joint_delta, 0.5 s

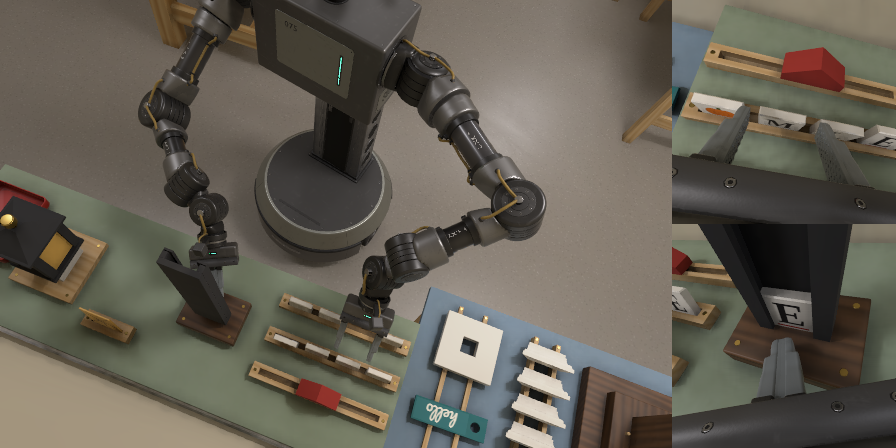R joints 58 6 -66 77 -31 -40 -109, 679 99 49, 63 53 -58, 64 -77 0, 0. L joints 104 60 -122 108 -43 -35 -40, 619 446 93, 67 14 -72, 21 -98 0, 68. Torso joints 592. Base. Camera 857 448 1227, -38 -16 -91, -54 84 7

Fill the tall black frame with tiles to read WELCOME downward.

L482500498495522492488500 B500500500
